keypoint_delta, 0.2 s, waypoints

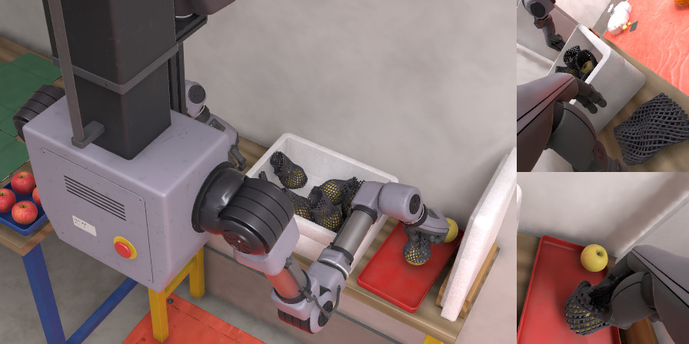R 430 1297 1147, 0 100 0, 89 0 45, 3, tips 14 37 125, 21 55 126, 5 55 125, -11 41 65, -27 37 58. L -50 1274 1382, 15 97 21, -82 0 57, 82, tips 15 2 124, 25 -95 126, 5 -95 126, -11 -40 66, -27 -38 59. Base. Camera 1376, 2 69 73, 100 -3 0

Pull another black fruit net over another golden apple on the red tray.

R500503500504500502496500498t501500500i500501500m500502500r500500500l500500500 L500500500503500497496500502t500500500i500500500m500500500r500500500l500500500
